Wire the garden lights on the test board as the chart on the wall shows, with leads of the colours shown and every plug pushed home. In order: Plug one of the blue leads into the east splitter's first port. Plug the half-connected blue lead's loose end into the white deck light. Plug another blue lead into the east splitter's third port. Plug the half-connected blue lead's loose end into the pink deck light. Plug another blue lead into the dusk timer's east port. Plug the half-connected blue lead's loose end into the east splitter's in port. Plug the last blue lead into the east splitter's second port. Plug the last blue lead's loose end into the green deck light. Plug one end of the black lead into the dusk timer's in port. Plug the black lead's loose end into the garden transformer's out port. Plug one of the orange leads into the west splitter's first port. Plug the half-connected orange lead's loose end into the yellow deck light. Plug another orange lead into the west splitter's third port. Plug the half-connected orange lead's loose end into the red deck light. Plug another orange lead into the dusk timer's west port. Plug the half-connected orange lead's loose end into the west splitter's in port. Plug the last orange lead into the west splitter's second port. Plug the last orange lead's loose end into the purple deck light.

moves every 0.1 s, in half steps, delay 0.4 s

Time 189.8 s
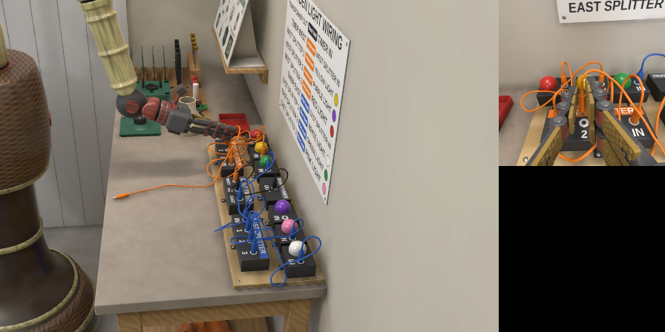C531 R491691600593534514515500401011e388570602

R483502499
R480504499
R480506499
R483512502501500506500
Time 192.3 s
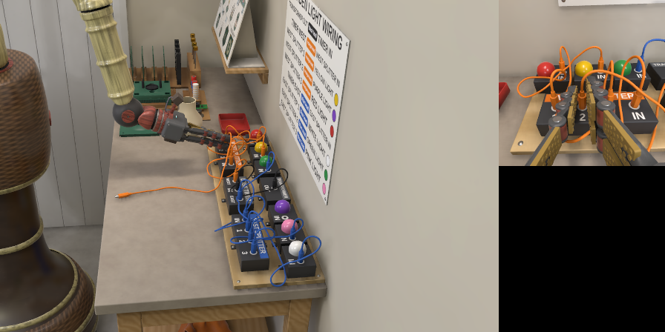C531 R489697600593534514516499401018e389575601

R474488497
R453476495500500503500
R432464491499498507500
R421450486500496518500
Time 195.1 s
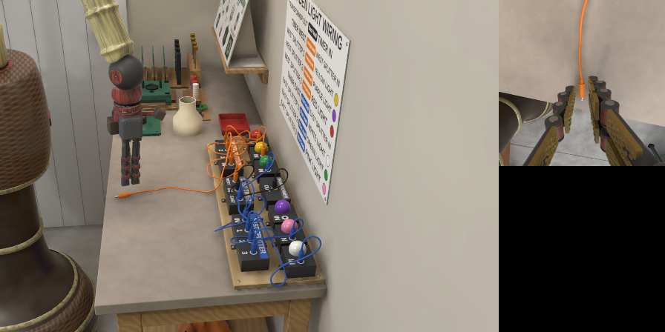C531 R429700553495600498543500410019e386540582

R499542502
R497536503
R496526502498498499500
R497510500
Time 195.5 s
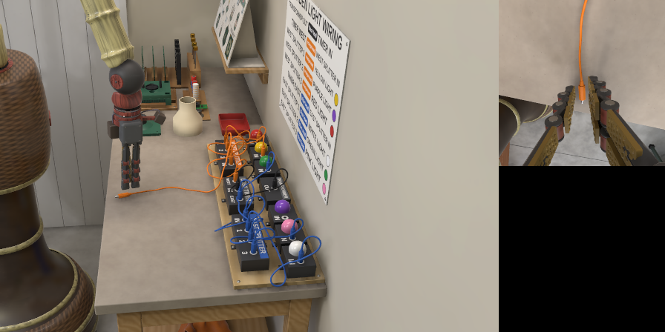C531 R429705553495600498543500410019e388544580

hold
hold
hold
R499500502500500500488
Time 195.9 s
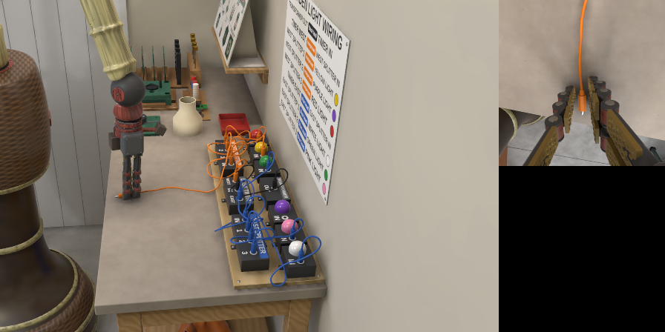C531 R429711553495600497544500410019e391548579

hold
hold
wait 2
R496498502
hold
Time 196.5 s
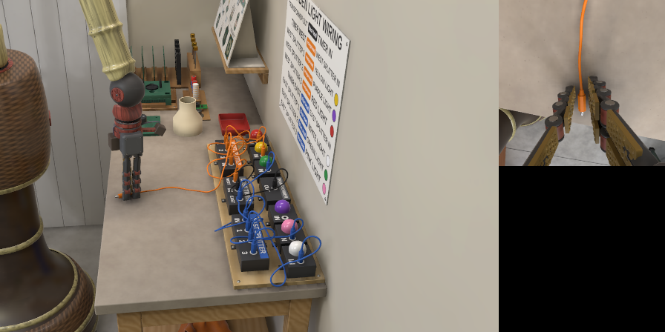C531 R429711553496600497544499410019e391548579

hold
R499490502
R500478503504502498504
R510454500509502495500
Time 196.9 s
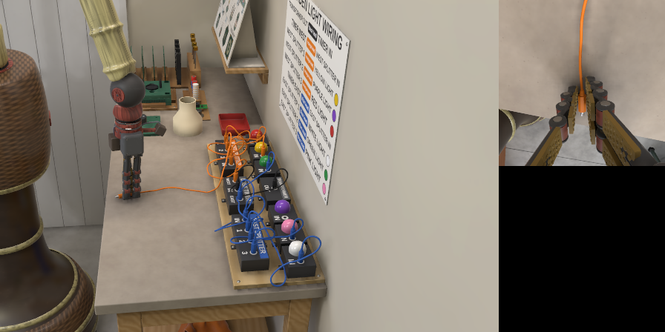C531 R429711553496600497544499410011e391548579

R518432497515504491500
R539416488521506487500
R562414475528510482500
R587416463531510479500
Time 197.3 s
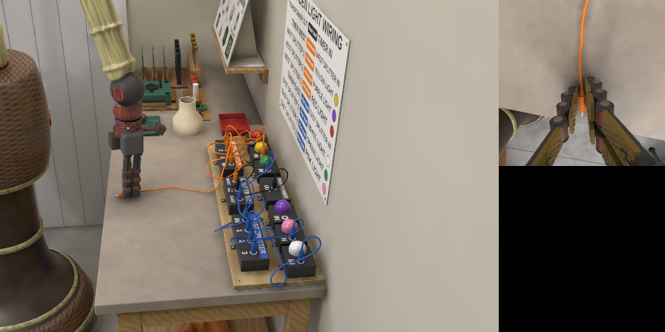C531 R430709554496600499543501410010e389546579

R601422456532512474500
R609428455527514470500
R613436453521516465500
R617444452515516463500
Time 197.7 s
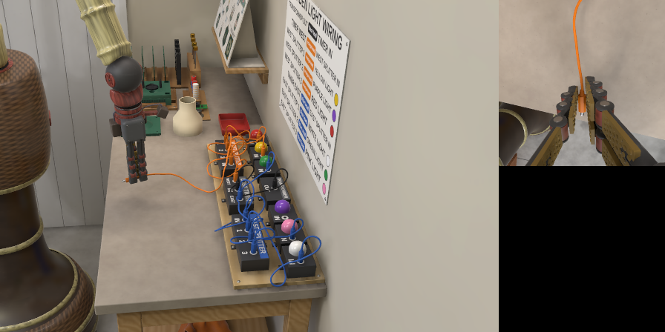C531 R439693550507599514539510408010e383540575

R620454451513516462500
R624464449509516458500
R627472449504518457500
R626480451501518454500
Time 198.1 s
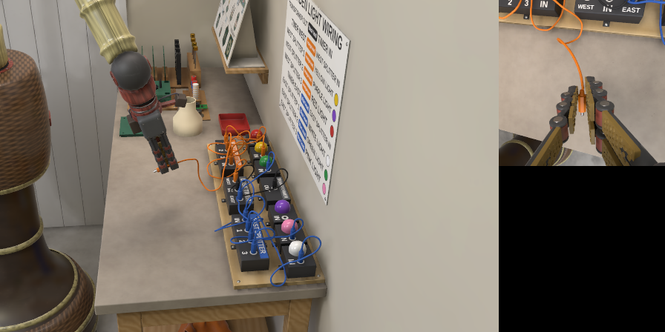C531 R462681541527592528533518407011e383545568

R627484452498518455500
R625488452497516453500
R623490454496514455500
R609506462496514458500
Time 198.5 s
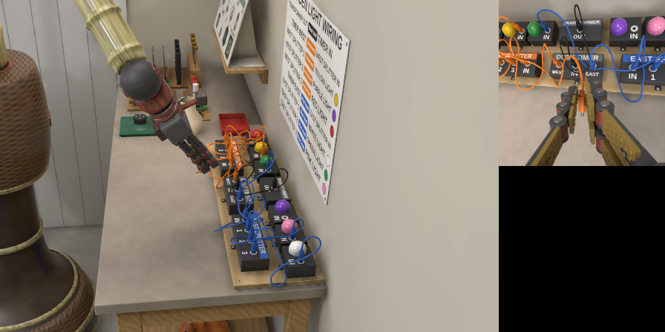C531 R487675531553580529527516405011e387555563

R589528477496512463500
R566552492496510471500
R551562503495508475500
R536560509497506479500
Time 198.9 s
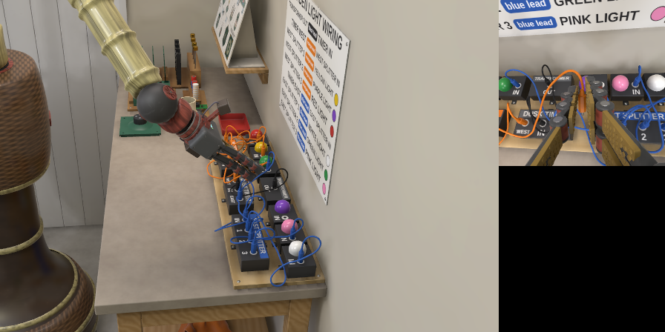C531 R512674521576561522522507403011e394571560

R522544508499506486500
R510524503499504492500
hold
hold
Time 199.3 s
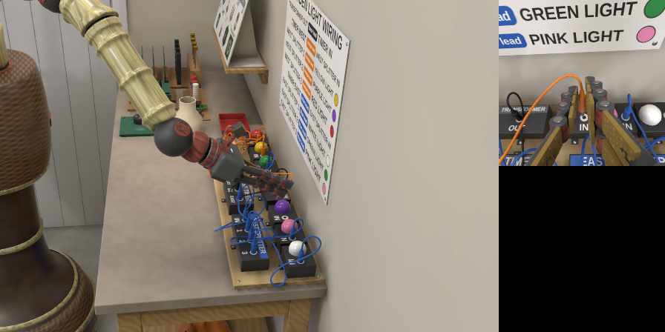C531 R526685519587547516518501402011e399590559

R497496503
hold
hold
hold
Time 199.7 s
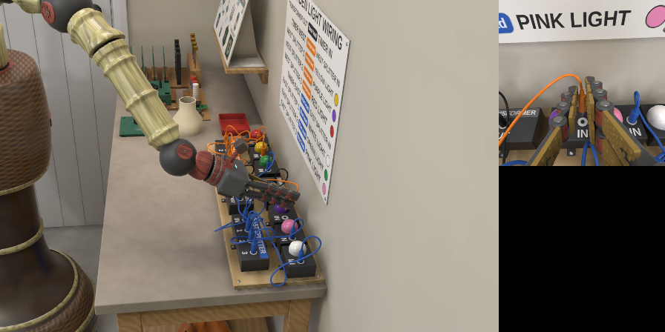C531 R529690520590542514516499401010e400594560

R496494502
R495492503
hold
Re508510494
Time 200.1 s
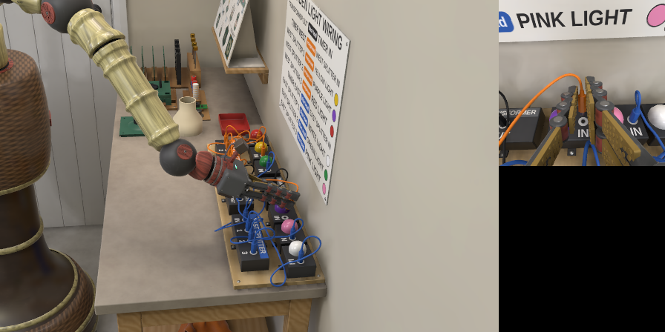C531 R529690520590542514515500401010e400595560

hold
hold
R497512500498500499500
R499528502496500499500
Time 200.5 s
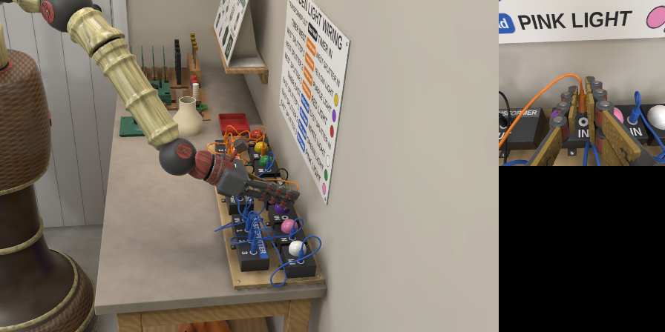C531 R528690520590542514516499401010e400594560

R496534502
R496520502
R487506500
R480504499
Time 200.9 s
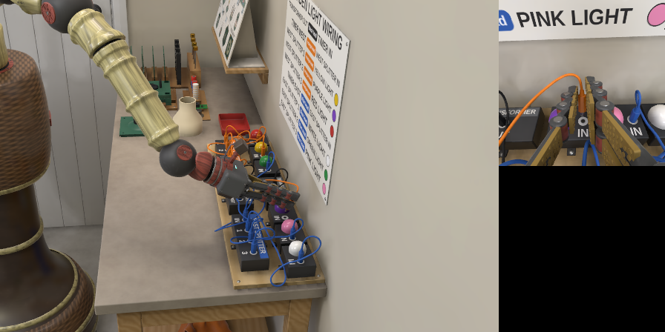C531 R529693520590542514516498401010e400597559

R476506498500500503500
R476512501501500506500
R480518502
R483526504499500507500
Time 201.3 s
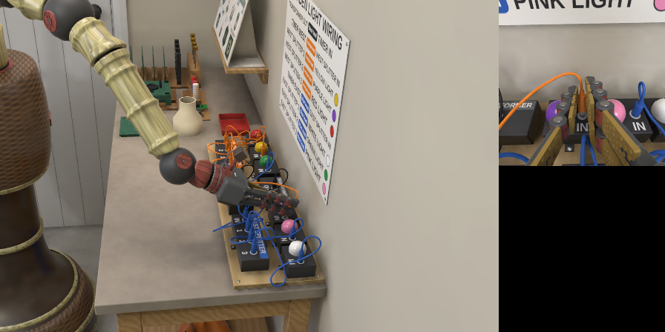C531 R528695520590541513516497401011e400599559

R488528505
R488530505
R491522505501500506500
R488522505
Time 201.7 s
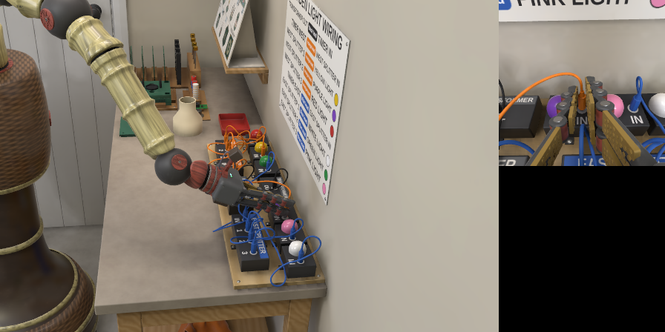C531 R526695519590541513516497401011e400598559

R488524505
R488522505
R492512504502502504500
R496500502502500501500
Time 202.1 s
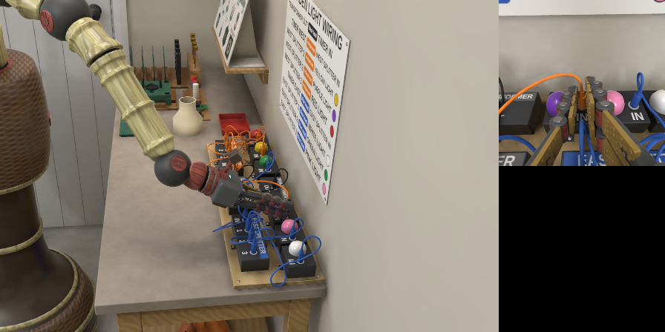C531 R526697519590542513516497401011e400599559

R497498500
R497498500500500500500
hold
R496498502
hold
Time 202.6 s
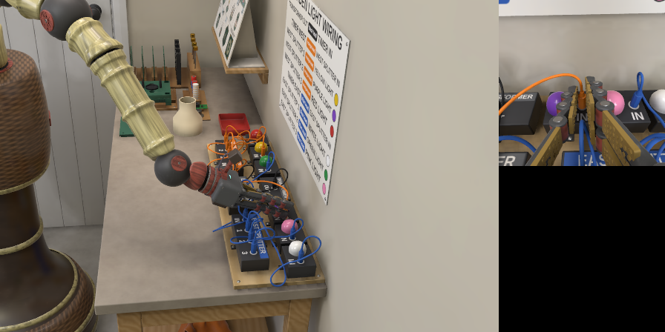C531 R526697519590542514516498401011e400599558

R496494502
hold
hold
hold
R496494502500500500510
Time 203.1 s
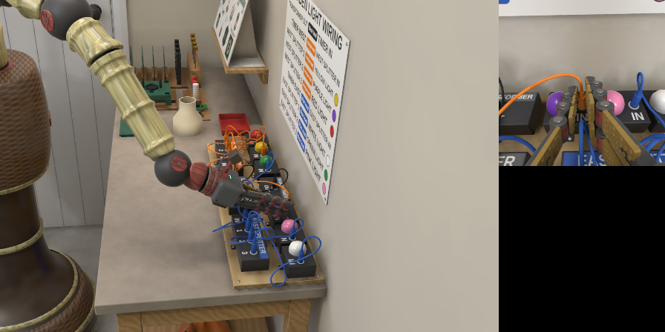C531 R526697519590542513516498401011e400598559

R496494502500500500508
hold
hold
hold
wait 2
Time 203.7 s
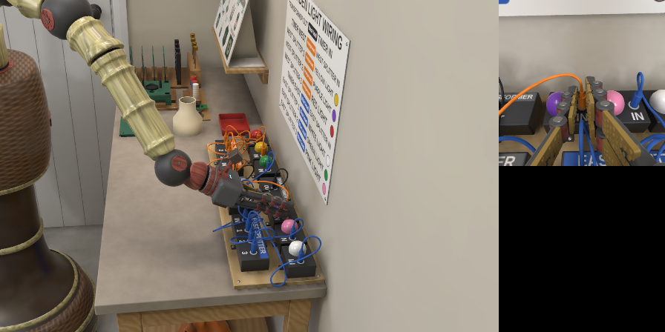C531 R526697519590542513516498401011e400598559

hold
hold
R494496501499500507500
R493496499497500516500
R492492501496500527500
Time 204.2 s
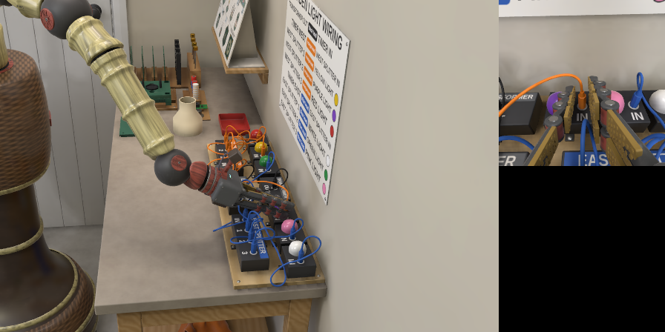C531 R526696519590542513516498401019e400598559

R482482500498500537500
R463460495506498543500
R439436489509498539500
R422412485511500525500
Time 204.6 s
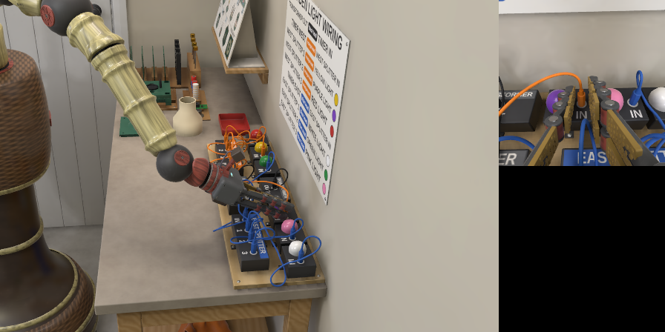C531 R525697519585551513516498401019e400594559

R407404493508500509500
R393414510504500495500
R382442533501500486500
R377474549499500479500
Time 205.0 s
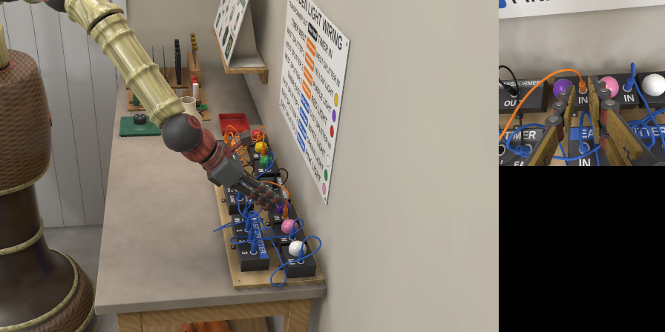C531 R515686517570569516516507402019e397577559

R378498557499500476500
R378518560499500473500
R381532557499500473500
R386554554499500473500
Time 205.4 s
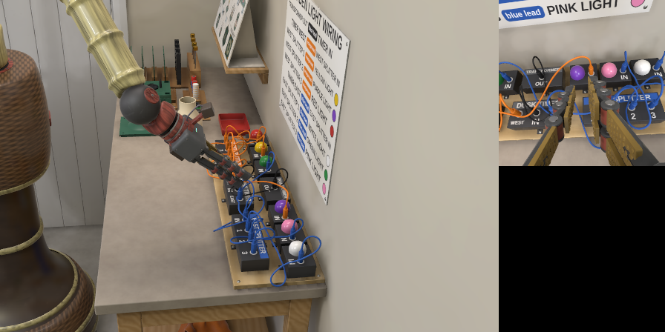C531 R493674522576563516515506401019e384556561

R397566547500500474500
R409574542502500476500
R426562533501498477500
R447546526500498484500
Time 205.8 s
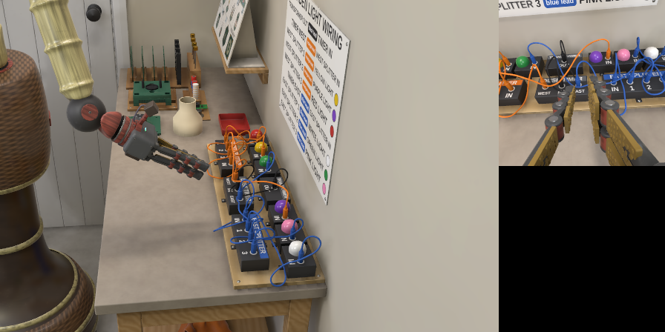C531 R469680533586549514515502401019e375554560

R467524515500500490500
R485508509
hold
hold
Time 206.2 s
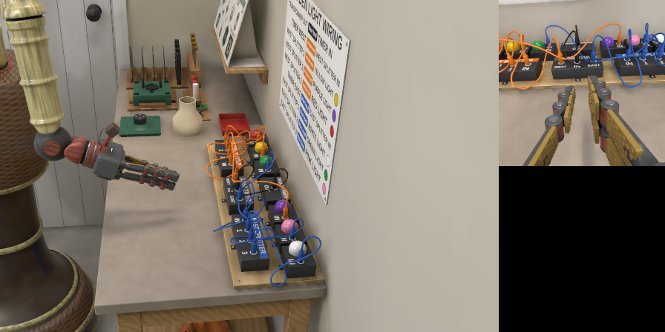C531 R455693540592536515516500401019e372568553

hold
hold
hold
hold
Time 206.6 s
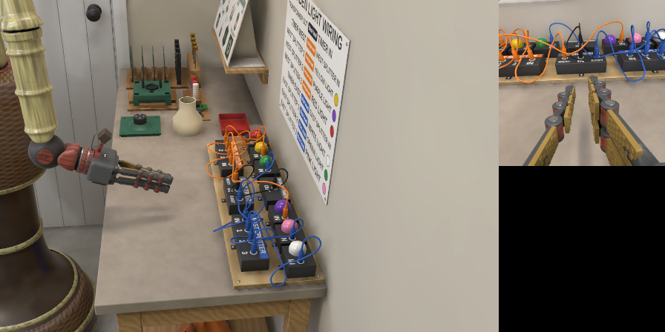C531 R453695541593534514515500401019e371570552

hold
hold
hold
hold
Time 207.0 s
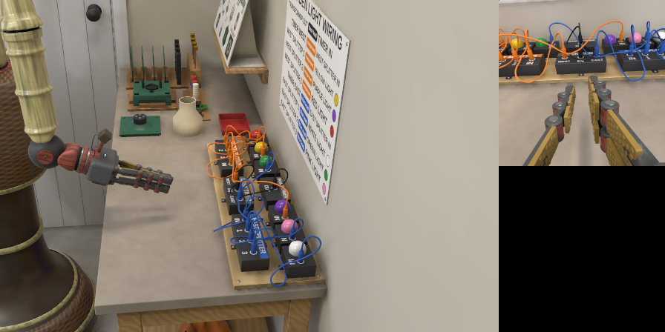C531 R453695541593534515515500401019e371570552

hold
hold
hold
hold
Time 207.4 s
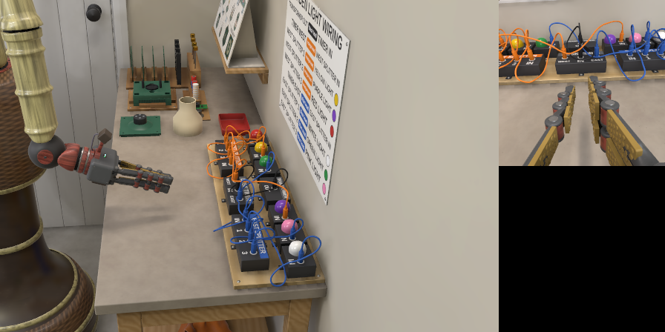C531 R453695541593534515515500401019e371570552

done
